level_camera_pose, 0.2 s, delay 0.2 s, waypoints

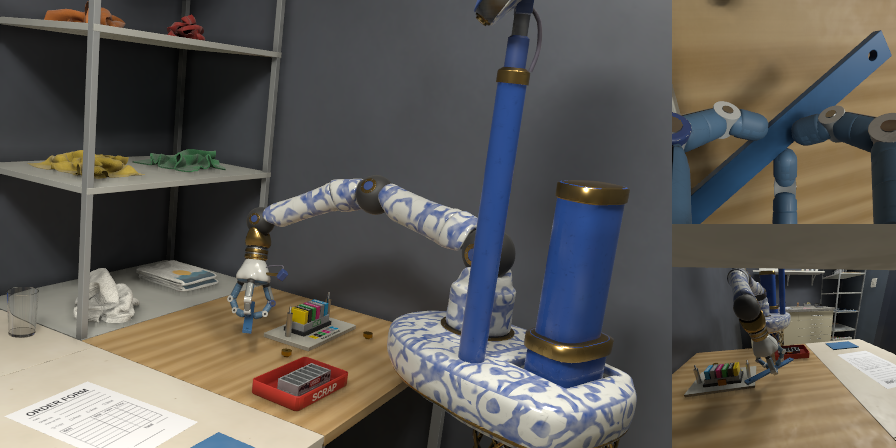R -161 609 1764, -2 94 -34, -88 -18 -44, 21, tips 0 -21 132, 13 7 131, -16 10 132. Base. Camera 687, 2 19 98, 99 -10 0
R460652691498594466412482456021t500500500i500500500m500500500 B500500500

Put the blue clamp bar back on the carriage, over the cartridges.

R482640714486594468402483490006t500504498i499500499m502496498
